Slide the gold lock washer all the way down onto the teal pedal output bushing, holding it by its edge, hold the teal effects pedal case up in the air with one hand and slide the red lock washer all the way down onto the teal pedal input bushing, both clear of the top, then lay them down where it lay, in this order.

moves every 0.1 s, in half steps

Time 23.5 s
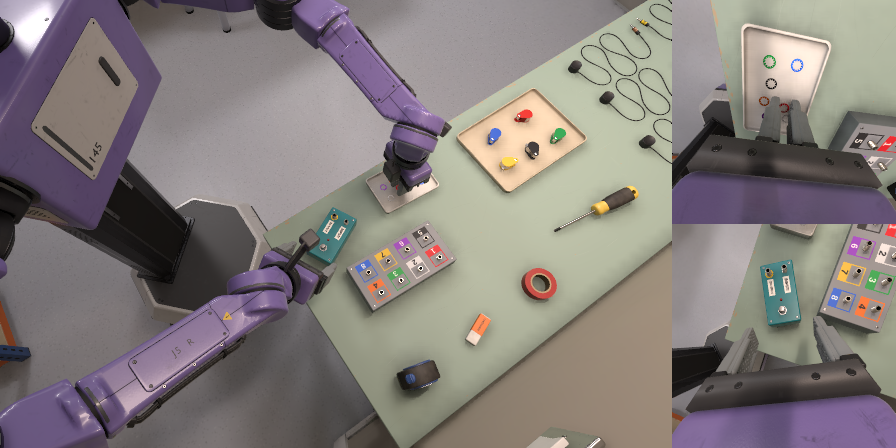C569 R486686309528582550587500451078e414600235 L532700354500600500548500412015e474627411

L441486545
L436498547
L448504540
L467508524
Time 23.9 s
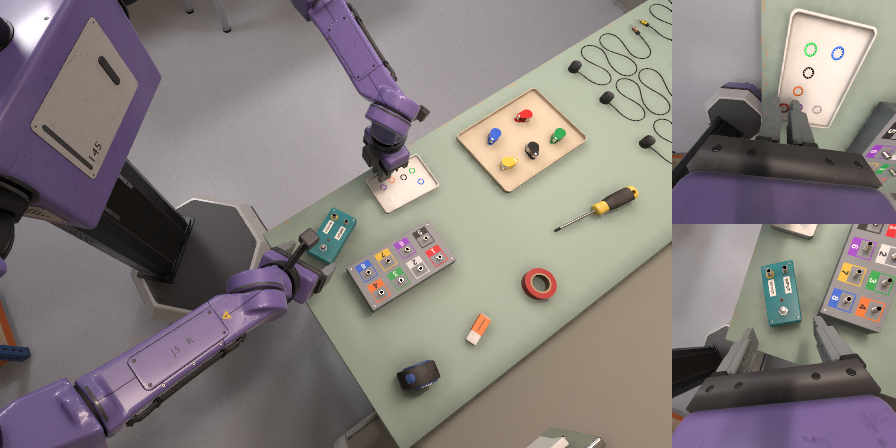C569 R486686309528582550587500451078e414600235 L522699362501600500548500412015e473625427

L484512512
hold
L498506501
hold
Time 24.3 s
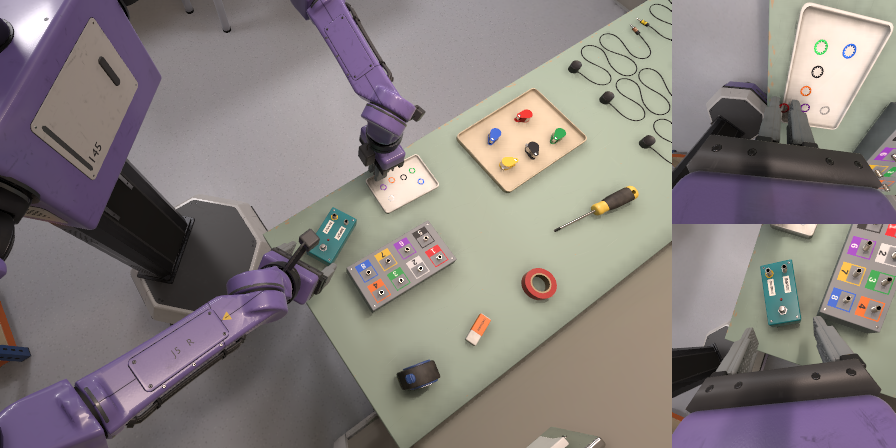C569 R486686309528582550587500451078e414600235 L520701363500600500548500412015e473625429

hold
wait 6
L500502500
L501504502
L499506503
